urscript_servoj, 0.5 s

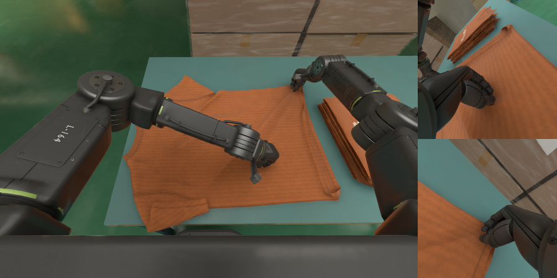R joints 67 34 -69 38 70 -42 3, 707 -361 14, 0 0 -100, 100 1 0, 6, tips 13 30 104, 17 49 106, 3 49 105, -11 49 102, -23 51 92. L joints 79 3 -110 102 45 -45 50, 356 -172 13, 1 0 -100, -34 94 0, 5, tips 13 -30 104, 17 -48 105, 3 -49 105, -10 -49 102, -23 -50 92. Torso joints 693. Base. Head 0 58. Camera 122 -1 548, 53 0 -85, 0 -100 0
servoj([1.1607, 0.5905, -1.2054, 0.6683, 1.2257, -0.7329, 0.0575]) # right
rq_move(236) # right
set_thumb([0.013, 0.030, 0.104]) # right
set_index([0.017, 0.049, 0.106]) # right
set_middle([0.003, 0.049, 0.105]) # right
set_ring([-0.011, 0.049, 0.102]) # right
set_little([-0.023, 0.051, 0.092]) # right
servoj([1.3821, 0.0496, -1.9211, 1.7873, 0.7882, -0.7806, 0.8681]) # left
rq_move(239) # left
set_thumb([0.013, -0.030, 0.104]) # left
set_index([0.017, -0.048, 0.105]) # left
set_middle([0.003, -0.049, 0.105]) # left
set_ring([-0.010, -0.049, 0.102]) # left
set_little([-0.023, -0.050, 0.092]) # left
set_torso([0.693])
set_base([0.000, 0.000, 0.0000])
set_head([-0.0004, 1.0133])

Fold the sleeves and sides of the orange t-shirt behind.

servoj([1.1867, 0.6885, -1.2161, 0.8694, 1.1611, -0.8166, 0.1971]) # right
rq_move(206) # right
set_thumb([0.013, 0.024, 0.104]) # right
set_index([0.017, 0.054, 0.105]) # right
set_middle([0.003, 0.055, 0.105]) # right
set_ring([-0.011, 0.054, 0.102]) # right
set_little([-0.023, 0.056, 0.092]) # right
servoj([1.3788, 0.0485, -1.9239, 1.7840, 0.7853, -0.7801, 0.8681]) # left
rq_move(212) # left
set_thumb([0.013, -0.026, 0.105]) # left
set_index([0.018, -0.053, 0.106]) # left
set_middle([0.003, -0.051, 0.106]) # left
set_base([0.000, 0.000, 0.0003])
